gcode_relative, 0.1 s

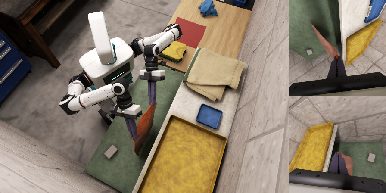R 581 -178 435, 62 -24 -74, -76 -43 -50, 3. L 499 2 437, 62 -47 -62, 78 37 50, 3. Base. Camera 779 -263 1298, -35 27 -90, 62 78 -1

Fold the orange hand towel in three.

T1 G91 G1 X0.0 Y0.0 Z0.0 A0.0 B0.0 C0.0 S1.2
T2 G91 G1 X0.0 Y0.0 Z0.0 A0.0 B0.0 C0.0 S0.0
